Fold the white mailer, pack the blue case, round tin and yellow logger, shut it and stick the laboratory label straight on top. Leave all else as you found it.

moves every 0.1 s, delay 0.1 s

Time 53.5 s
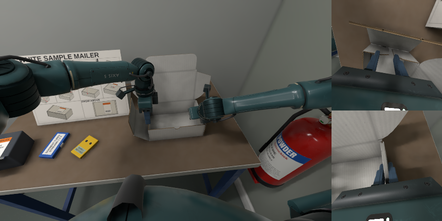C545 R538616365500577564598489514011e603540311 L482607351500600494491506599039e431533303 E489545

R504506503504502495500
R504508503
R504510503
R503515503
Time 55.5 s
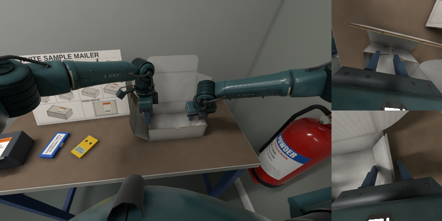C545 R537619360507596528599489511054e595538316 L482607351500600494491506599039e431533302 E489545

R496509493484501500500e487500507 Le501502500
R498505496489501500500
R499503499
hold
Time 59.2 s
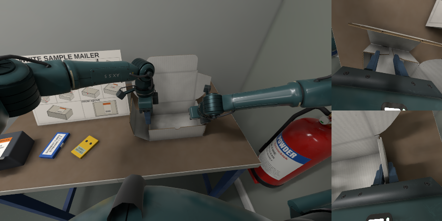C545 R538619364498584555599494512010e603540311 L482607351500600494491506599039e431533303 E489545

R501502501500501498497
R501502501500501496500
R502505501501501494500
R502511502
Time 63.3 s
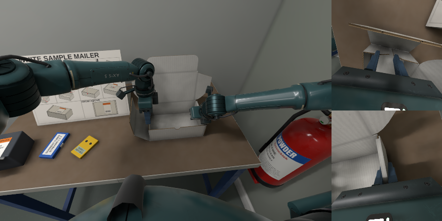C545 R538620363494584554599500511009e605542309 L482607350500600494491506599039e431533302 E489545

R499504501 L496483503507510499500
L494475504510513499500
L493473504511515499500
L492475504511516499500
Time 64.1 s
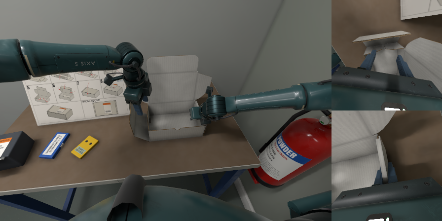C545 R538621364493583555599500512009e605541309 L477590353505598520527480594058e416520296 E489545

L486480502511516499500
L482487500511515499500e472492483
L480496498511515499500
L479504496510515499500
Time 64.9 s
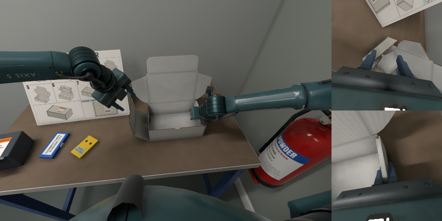C545 R538620363493583555599500512009e605541309 L462586352522587544562453563058e392522281 E489545

L483516500511515499500
L484517502511515499500
L485517503511515499500
L485518504511515499500
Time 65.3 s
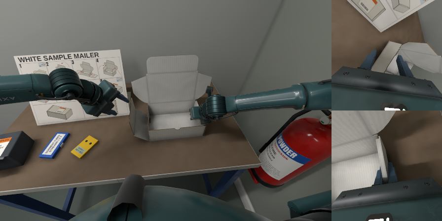C545 R538620364493583555599500512009e605541309 L455593352534579551573444539058e384529274 E489545

L487518505511515499500
R501504500 L492520505510514499500
L501521505509512500503
L516514505507507499500e506509509
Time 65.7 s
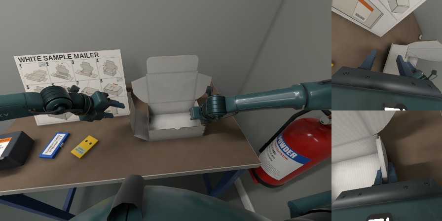C545 R538620364493583555599500512009e605541309 L451600354546571554578439515058e381535271 E489545

L530503505504501498504
L537497505503498498500
L538497505503497498500
L537500506503497499500
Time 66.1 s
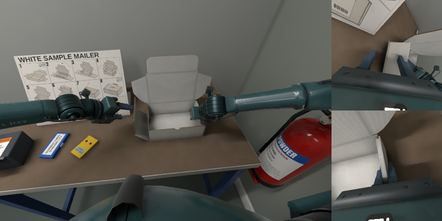C545 R538620364493583555599500512009e605541309 L461602355548566557577437509062e384539275 E489545

L536503506503497501489
L533506505503498506500
L528508504501499511486
L523510503499499516500
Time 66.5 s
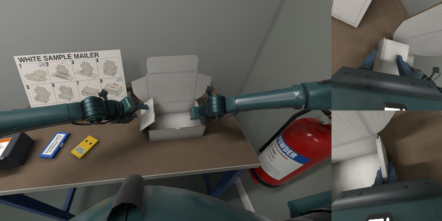C545 R538620364493583555599500512009e605541309 L477603358543566562579440509047e395548285 E489545

L517511502498500519500
L511513501498500520500
L506515501498500520495e533489520
L502517500497500520500
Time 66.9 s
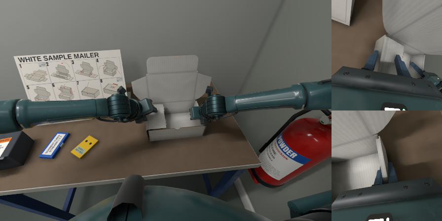C545 R538620364493583555599500512009e604541309 L484608359524576561592462511043e408544294 E489545

L500518500497500521496
L499520500497500521500
L499521500498500519500
L498515500498500512500
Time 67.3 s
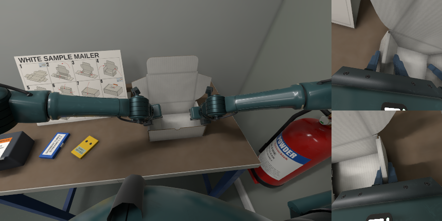C545 R538621364493584554599500512009e604541309 L484615359500582558599491512038e421543300 E489545

hold
L498501501500500501500
L500501501500500500494
hold
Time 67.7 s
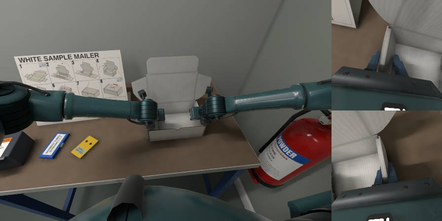C545 R538621364493583555599500512009e604541309 L484617359495582557599499512038e423543300 E489545

L500501501
L500501501500500500497
hold
hold
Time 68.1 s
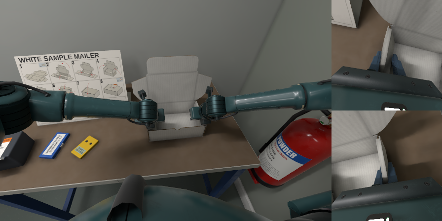C545 R538621364493583555599500512009e604541309 L483618359494582557599499512030e423543300 E489545

L500501500500500500490
L498501500
L498502499500501500490
L496502498500501500490
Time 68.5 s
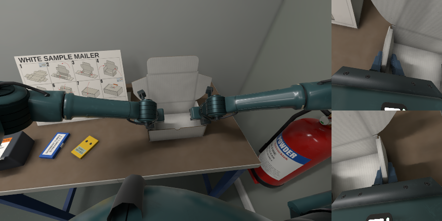C545 R538621364494584555599500511009e605541309 L483618359494582557599498512025e423543300 E489545

L496503498500500501490
L496503498499500502490
L497503498499500502490
L498504498499501502492
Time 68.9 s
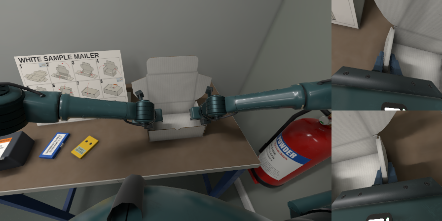C545 R538621364493584554599500512009e604541309 L481617358496582557599497512015e421543299 E489545

L500504499499501502494
L500504499499500501494
L500504499499500501495
L499504499498501507495
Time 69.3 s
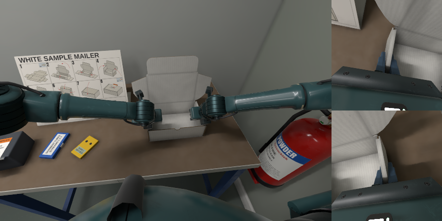C545 R538621364493584554599500512009e604541309 L481617358494582557599499512009e421543300 E489545

L498504498497501513495
L498504498497500511500
hold
hold
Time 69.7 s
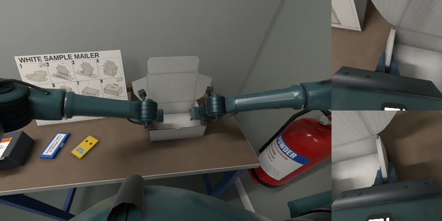C545 R538621364493584554599500512009e605541309 L481617358489581557599506511009e424542301 E489545

L498509498496499506506
L499513498495499505500
L499516499
L499520500496499504506
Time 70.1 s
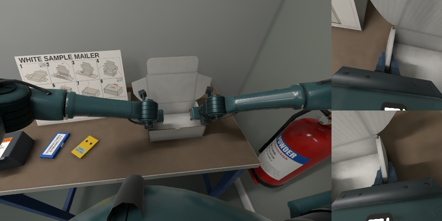C545 R538621364493584554599500512009e604541310 L481618359488582556599506511011e424542301 E489545

L498524501
L498525502497499504506
L498523501
hold
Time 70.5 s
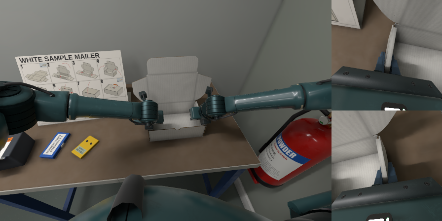C545 R538621364493584554599500512009e604542310 L481620359488583554599507511011e425544301 E489545

hold
hold
L498520502499499506510
L497521503499499507506
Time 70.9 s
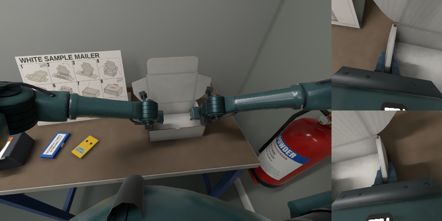C545 R538621364493584555599500512009e604542310 L480621359487584552599508511020e426544302 E489545

L496521505502499507500
L496523506504499507500
hold
hold
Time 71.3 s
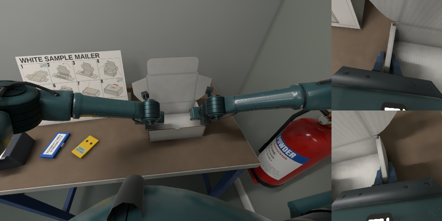C545 R538621365493583555599500512009e604542310 L480621359485584552599512509018e427544302 E489545

R502501501503500496510 L497516504503497503500
R503499502505500493508 L498508502503497502500
R505501503506500491500 L499501501504497499500
R504505502505500491500 L500496500505497498500
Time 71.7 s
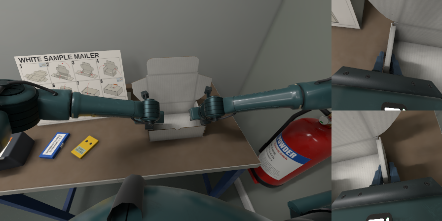C545 R539620364499581558599492512017e603541311 L480620358486584552599510509017e426543301 E489545

R504511503503500492500 L501496499504498498500
R505518505502501494500 L501498500
R505523506501502495500
R506527506501502496500
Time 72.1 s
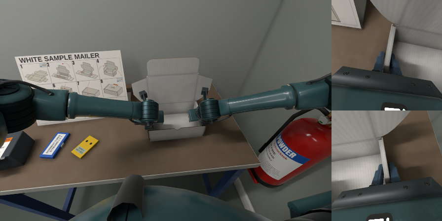C545 R539621366504580560598485513018e600542313 L480619358487583555599508511017e425543302 E489545

R506527506
R506527506
hold
R500503503499500500500
